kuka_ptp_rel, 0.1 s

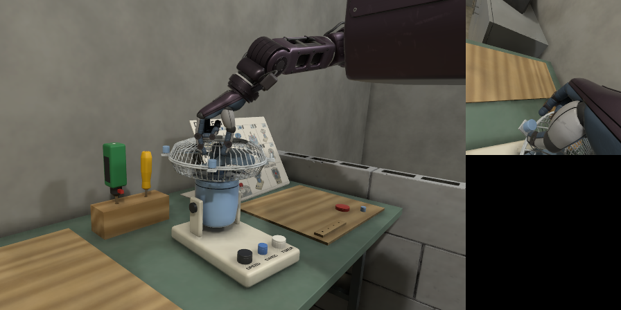R joints 81 26 -102 121 47 -53 48, 391 72 252, -1 0 -100, 51 86 0, 15, tips 13 20 105, 13 59 106, 6 37 62, -8 34 56, -18 33 50. Torso joints 785. Base. Camera -127 381 363, 81 -55 -20, -56 -83 4

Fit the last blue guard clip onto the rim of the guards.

PTP_REL {A1 0.84, A2 2.32, A3 0.25, A4 1.33, A5 0.89, A6 0.01, A7 -0.26}
GRIP(16.5)
SET_thumb({thumb_x -0.1, thumb_y -1.0, thumb_z 0.0})
